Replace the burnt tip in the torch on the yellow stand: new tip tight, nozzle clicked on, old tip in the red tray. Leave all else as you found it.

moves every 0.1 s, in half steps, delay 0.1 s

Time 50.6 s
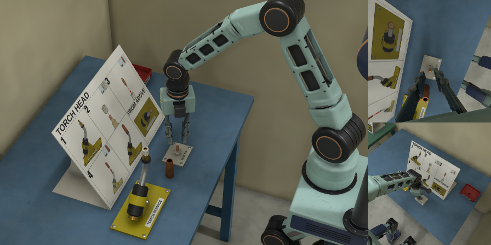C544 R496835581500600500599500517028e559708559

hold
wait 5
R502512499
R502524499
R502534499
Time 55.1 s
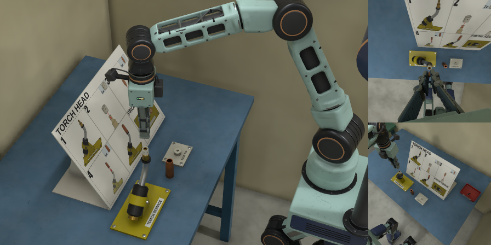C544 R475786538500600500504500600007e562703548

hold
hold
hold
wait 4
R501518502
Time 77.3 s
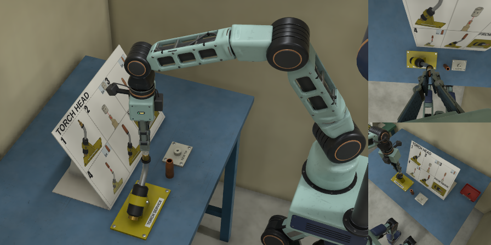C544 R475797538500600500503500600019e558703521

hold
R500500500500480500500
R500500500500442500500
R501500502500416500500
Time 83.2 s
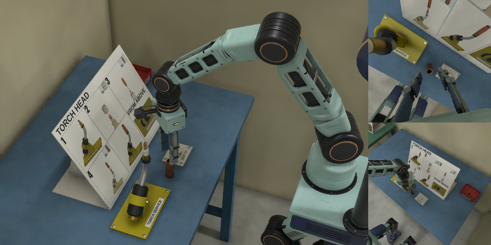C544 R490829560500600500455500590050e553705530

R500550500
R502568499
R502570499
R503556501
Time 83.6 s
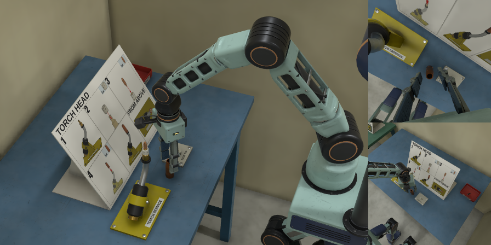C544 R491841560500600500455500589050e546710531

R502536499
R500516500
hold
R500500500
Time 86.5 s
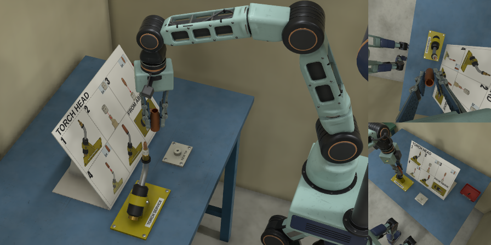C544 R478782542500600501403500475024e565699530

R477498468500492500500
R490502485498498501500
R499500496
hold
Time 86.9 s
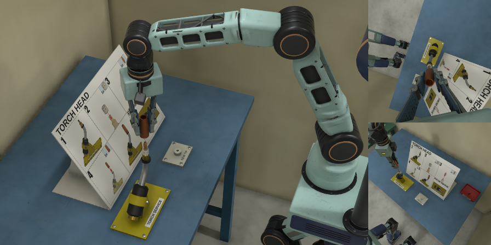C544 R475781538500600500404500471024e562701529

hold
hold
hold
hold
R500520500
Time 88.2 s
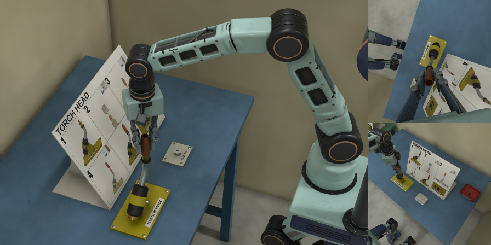C544 R475801538500600500404500472024e558703529

R500526500
R500526500
R500528500
R500526500
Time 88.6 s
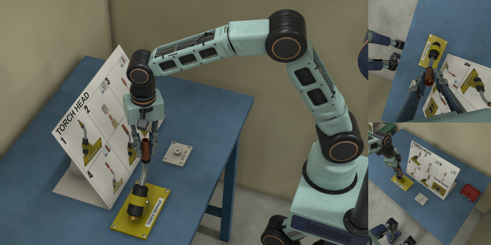C544 R475804538500600500404499472024e557703529

hold
hold
R500506500
R500496500
R500494500
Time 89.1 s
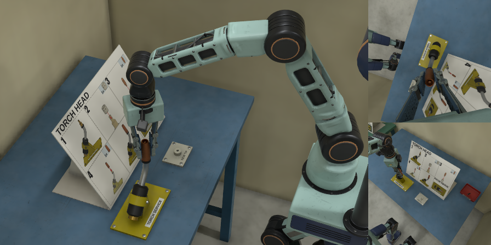C544 R475804538500600500404500472024e557703529

hold
hold
R500494500500500500525
hold
hold
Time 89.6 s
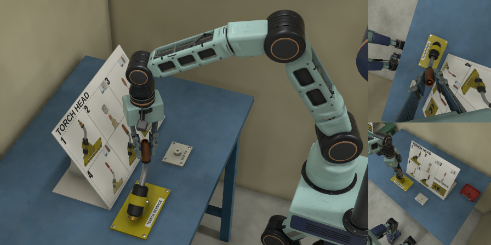C544 R475803538500600500404500471032e557703529

R500502500500500500500
hold
hold
R500488500
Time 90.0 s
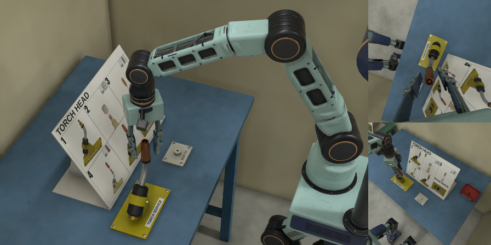C544 R475803538500600500404500471049e557703529

R500468500
R500442500500500500512
R500422500
R500418500500500500532
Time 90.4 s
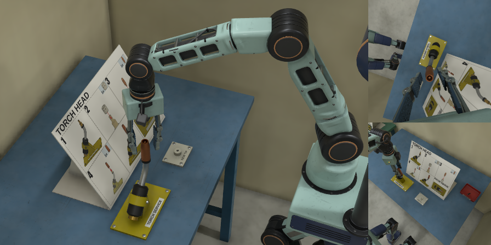C544 R475792538500600500404500471061e560701529

R500430500
R500440500500500500533
R501444502
R501442502499500498539
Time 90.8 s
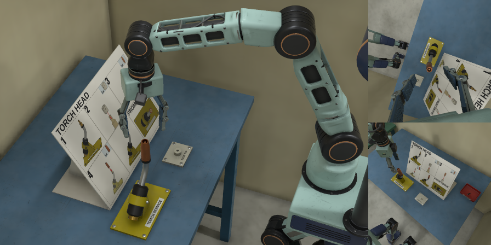C544 R475779538499600500404499472095e563700529

R500442500
R499452498500500500524
R500464500
R500478500
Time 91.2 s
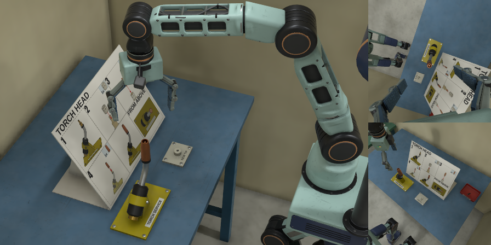C544 R475768538499600500404499472138e563700530

hold
R500500500
hold
hold
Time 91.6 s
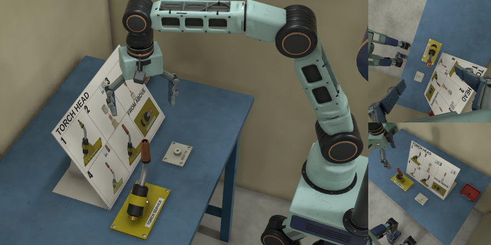C544 R475766538500600500404499472138e563700530

hold
hold
hold
hold
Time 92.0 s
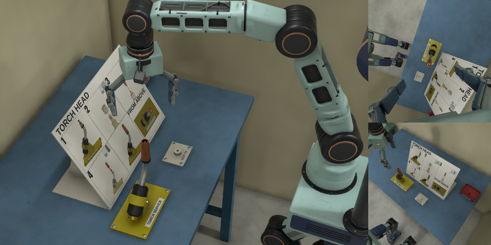C544 R475766538500600500404499472138e563700530

hold
hold
hold
hold
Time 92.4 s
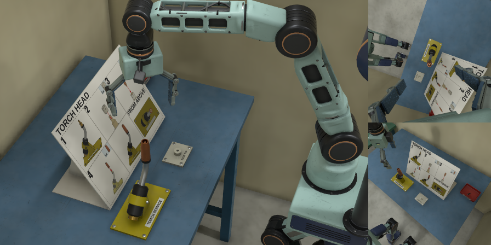C544 R475766538500600500404499472138e563700530

done
